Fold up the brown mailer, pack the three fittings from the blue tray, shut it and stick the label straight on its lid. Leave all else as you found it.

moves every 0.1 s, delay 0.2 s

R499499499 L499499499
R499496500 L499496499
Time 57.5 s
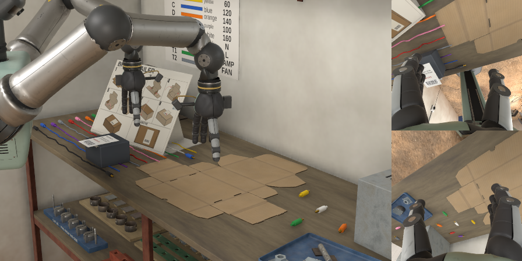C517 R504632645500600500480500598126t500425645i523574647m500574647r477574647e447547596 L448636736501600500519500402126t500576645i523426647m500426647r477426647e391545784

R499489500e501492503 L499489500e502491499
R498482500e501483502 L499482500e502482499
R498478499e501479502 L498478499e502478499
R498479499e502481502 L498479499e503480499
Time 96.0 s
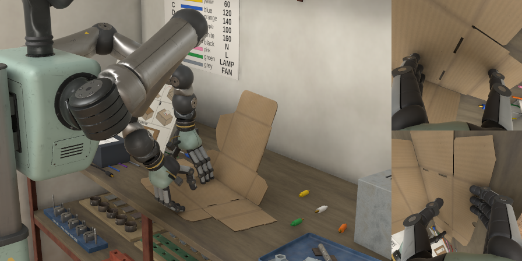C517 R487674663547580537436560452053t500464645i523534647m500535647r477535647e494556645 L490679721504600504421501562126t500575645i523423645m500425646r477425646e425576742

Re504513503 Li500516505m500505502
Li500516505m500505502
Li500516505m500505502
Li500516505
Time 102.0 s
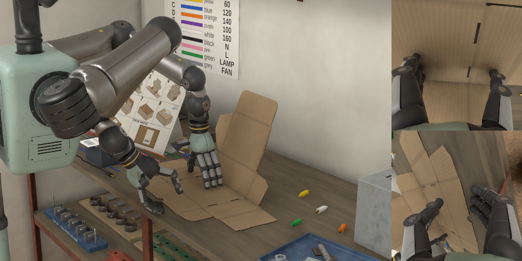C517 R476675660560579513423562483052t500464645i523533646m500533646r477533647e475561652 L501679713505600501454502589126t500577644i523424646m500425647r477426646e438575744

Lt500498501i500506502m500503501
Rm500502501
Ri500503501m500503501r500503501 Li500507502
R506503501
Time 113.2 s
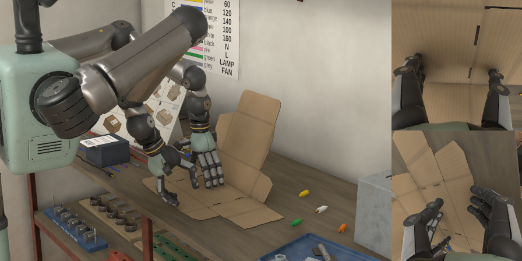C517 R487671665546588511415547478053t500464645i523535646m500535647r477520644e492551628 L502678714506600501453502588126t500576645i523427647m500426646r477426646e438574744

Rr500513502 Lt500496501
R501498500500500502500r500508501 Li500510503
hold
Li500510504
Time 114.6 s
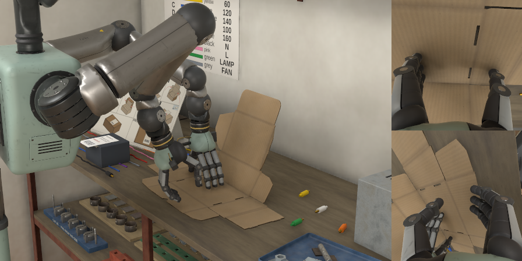C517 R488669665540591510411541479053t500464645i523535646m500535647r477534647e493549625 L502678714506600501453502588126t500576645i523427647m500426646r477426646e438574744

R484506490503498488500 L495514498
R492510494503499490500
R497513498502500492500 L495515498
R500512500
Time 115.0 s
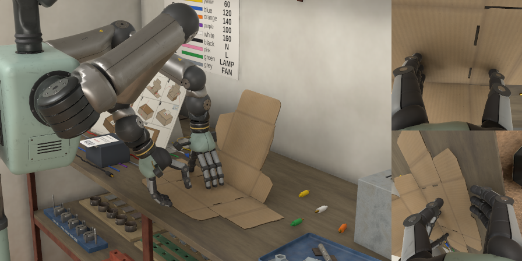C517 R480671660555582515421557478053t500464645i523535646m500535647r477534647e481554643 L502678714506600501453502588126t500576645i523426647m500426646r477426646e438575744

R501510500501500498500
R501506500
R501504500500500500500m500502500
Lt500495502
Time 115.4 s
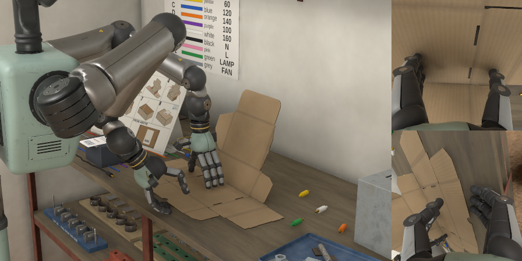C517 R480675660560578517424562480050t500464645i523533646m500532646r477533646e477558649 L502678714506600501453502588126t500576645i523426647m500426646r477426646e438575744

Ri500503501m500504500r500503501
Ri500504501r500504501 Li500508503
R506503503m500505501
R511504507i500505502m500506501r500505501e504499496
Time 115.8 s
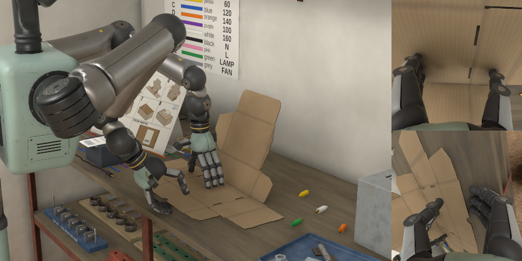C517 R480675660559579516424561479050t500464645i523532646m500532646r477532646e478558648 L502679714506600501453502588126t500576645i523426647m500426646r477426646e438575744

R513504508
R512505507i500506502m500506501r500506501
R511505506m500506501 Lm500500501
R512506506i500506501m500506501
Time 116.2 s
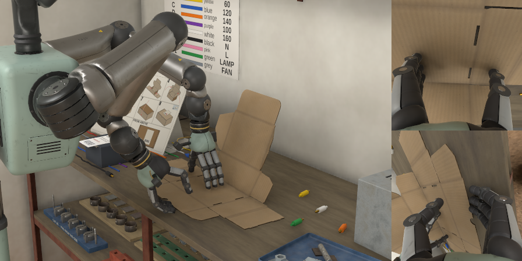C517 R483675662559579516423561479051t500464645i523532646m500533646r477533646e480557645 L502678714506600501453502588126t500576645i523426647m500426646r477426646e438575744

R512507507r500503502
R512508507i500505501m500504501r500501503
R512508507
R512508507r500499503
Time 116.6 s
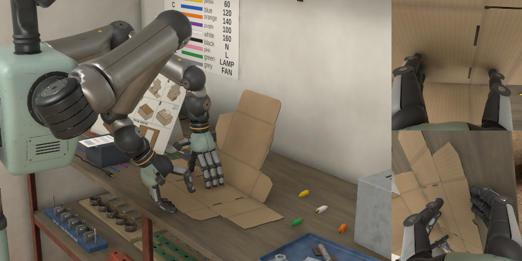C517 R484675662557581516423559478054t500464645i523535647m500536646r477538645e483556642 L502678714506600501453502588126t500576645i523426647m500426647r477426646e438575744

R512507507r500498504
Ri500504500m500502501r500496504 Lm500501499
Ri500503500r500495504
R511508507m500500501r500494504
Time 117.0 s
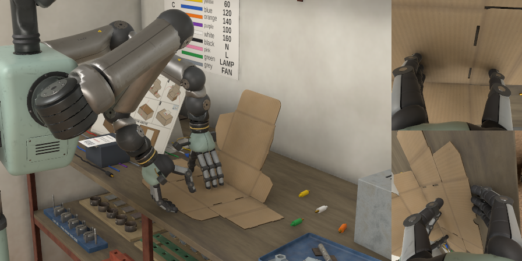C517 R485674662556581517422558477055t500464645i523536647m500537647r477540645e484555641 L502678714506600501453502588126t500576645i523426647m500426647r477426646e438575744

Ri500502500r500493504
Rr500492504
Ri500501500m500500501r500491504
R512507507m500499500r500490504
R512506506r500490504
R513506506501503496500i500499500r500489504
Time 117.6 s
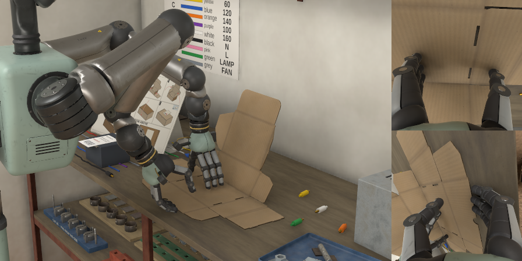C517 R485674662556581517422558476054t500464645i523536647m500535648r477539646e484555641 L502678714506600501453502588126t500576645i523426647m500426646r477426646e438575744

R513506506i500498500m500500499r500488503
R513506506501504496500m500500499r500487502
R512506506501504497500
R513505506501503497500r500486501
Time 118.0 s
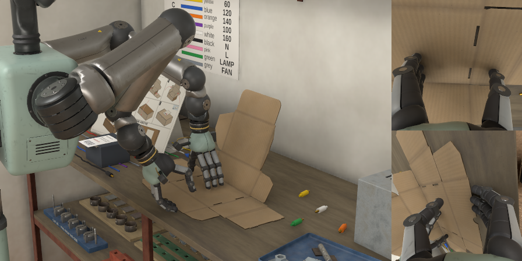C517 R485674662555582517422558476053t500464645i523536647m500535647r477539648e485554639 L502678714506600501453502588126t500576645i523426647m500426646r477426646e438575744

Rr500485501 Lm500499500
R512504506501503496500r500484500
R512504506501503497500r500482500
R512503506501503497500
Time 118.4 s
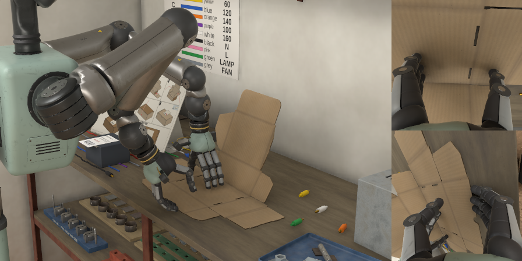C517 R485674662554583517421556476053t500464645i523535647m500535647r477539648e486554638 L502679714506600501453502588126t500576645i523426646m500426646r477426646e438575744

R512503506501503497500r500480499
R511502506501503497500r500479498
R511502506501504497500r500478498 Lm500501501
Rr500476497 Lt500494503
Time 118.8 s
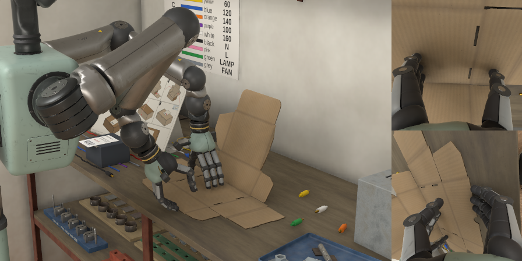C517 R486674663552584516420554475053t500464645i523535647m500535647r477540648e487553636 L502679714506600501453502588126t500576645i523426646m500425646r477426646e438575744

hold
Rr500474496
R508502505502502497500r500474495
Rr500473495
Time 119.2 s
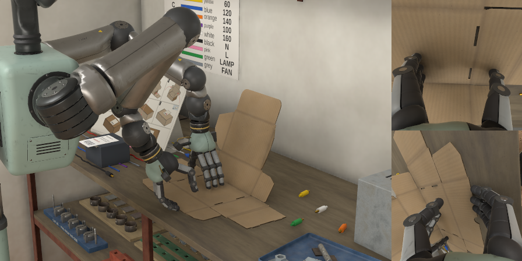C517 R486674663552584515419554476053t500464645i523535647m500535647r477540648e487553636 L502679714506600501452502588126t500576645i523426646m500426647r477426646e438575744

Rr500473495 Li500509503m500501500
Rr500473494 Li500510504
R508500506
R508499506502502498500r500472494
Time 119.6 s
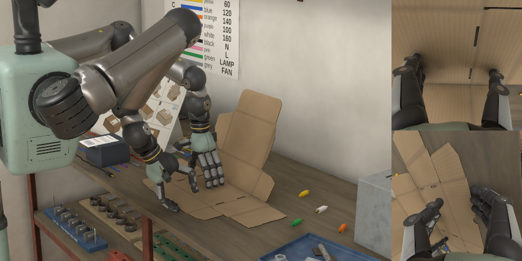C517 R486674663552584515420554475053t500464645i523535647m500535647r477538647e487554636 L502679714506600501452502588126t500577645i523425646m500426647r477426646e438575744

R507498506502501499500 Lt500492502
R508497506 Li500511504
R508497507502502499500r500472494
R508497507502502499500 Lt500492503
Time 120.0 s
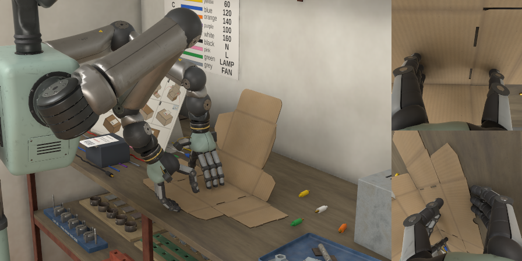C517 R487674663551585515420553474053t500464645i523535647m500535647r477537647e488553635 L502679714506600501452502588126t500577645i523425646m500426646r477426646e438575744

R508498507502502499500r500471493 Li500512504
R508498507 Lt500491504
R508497507503502500500
Rr500470493
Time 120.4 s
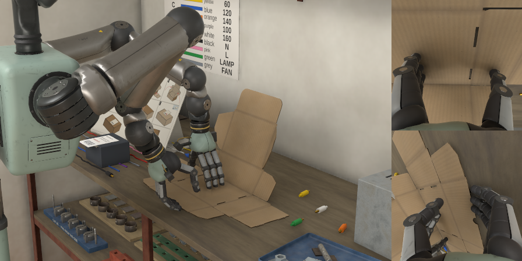C517 R487674663550585514419552473053t500464645i523535647m500535647r477537647e489553633 L502679714506600501452502588126t500577644i523425646m500426646r477426646e438575744

R507497507502503499500 Lt500490504i500513504
R507497507502503499500
R507497507r500469492 L494514497
R507498507 Lt500489504
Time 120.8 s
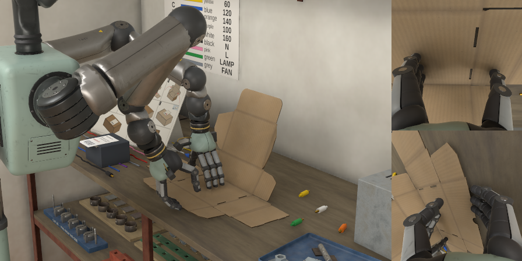C517 R488673663548586514418550473053t500464645i523535647m500535647r477537647e490552631 L502679714506600501452502588126t500577644i523425646m500426646r477426646e438575744

Li500514505m500501501
Rr500471492 Lt500489505
Lt500488505
R506499507502502499500 Li500515505
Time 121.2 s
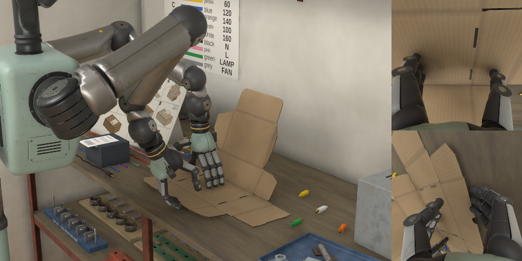C517 R488673663548587514418550473053t500464645i523535647m500535647r477534646e490551630 L502679714506600501452502588126t500577644i523424646m500426647r477426646e438575744

R507498507502501500500r500471493
Rr500472493
R508497507502502500500 Li500516505
R508497508502502500500 Lt500488504
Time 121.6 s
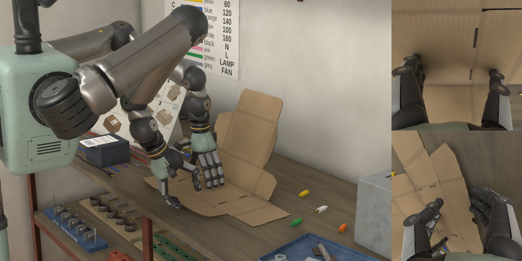C517 R488673663546587514417548472053t500464645i523535647m500535647r477533646e491551629 L502679714506600501452502588126t500577645i523425646m500426647r477426646e438575744

R508496508502502500500
R508496508502502501500r500473493 Lt500487505i500517506
R508497508r500474494 Lm500502500
R509497508502503501500
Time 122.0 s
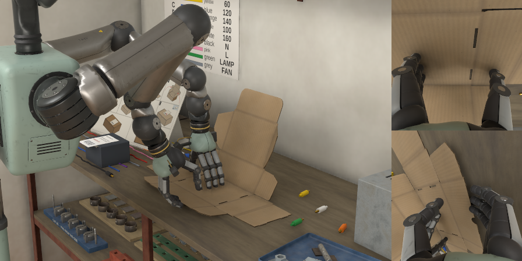C517 R489672663543589513416545471053t500464645i523535647m500535647r477533646e493550625 L502679714506600501452502588126t500577645i523425646m500426647r477426646e438575744

R509496509502503501500
R509495509502502501500r500474494
R509495509502502502500 Lt500487504i500517505
R509495509501503503500 Lt500486504i500518505m500501500
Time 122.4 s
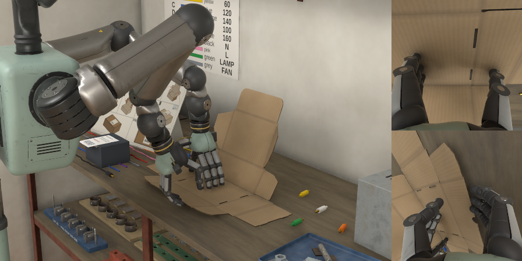C517 R490671664540591512414542470053t500464645i523535647m500535647r477534647e495549622 L502679714506600501452502588126t500576645i523425646m500427646r477426646e438575744

R510495510501503503500
R511495510501503503500r500473493
R511495510501503504500 Lm500500501
R511495510501503504500 Lt500487505i500518506
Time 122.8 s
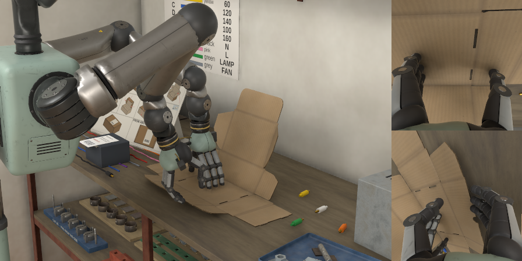C517 R491670664533594509411534470053t500464645i523535647m500535647r477535647e497549617 L502679714506600501452502588126t500576645i523425646m500427646r477426646e438575744

R509496510
Rr500471492
Rr500508502
Rr500521505
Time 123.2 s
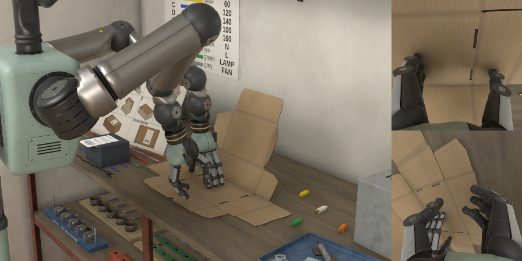C517 R494669667530595509409531471053t500464645i523535647m500535647r477511641e498549614 L502679714505600501452502588126t500575645i523425646m500426647r477426646e438575744

R500499499r500522505 Li500519506
Rr500514502
R495499495501499497500e497496503
R487498489503498493500e491493511
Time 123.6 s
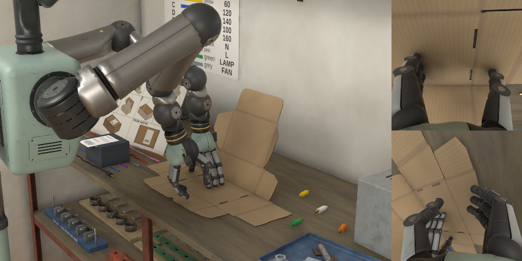C517 R494668667530595509409532472053t500464645i523535647m500535647r477532646e498548614 L502679714506600501452502588126t500575645i523425646m500426647r477426646e438575744

R483498486503498490500 Lm500500499
R484500486504499489500 Li500519505
R487504490504499489500 Lt500488504
R491508493503499489500 Li500520505
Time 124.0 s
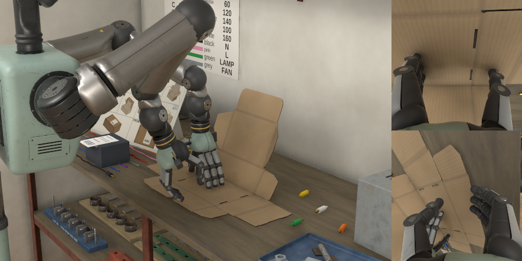C517 R488668662542590514415545472053t500464645i523535647m500535647r477534646e493546621 L502679714506600501452502588126t500575645i523425647m500426646r477426646e438575744

R494511496503499490500
R495513497504500490500
R497513499503500493500 Li500520506
R499510501501500496500
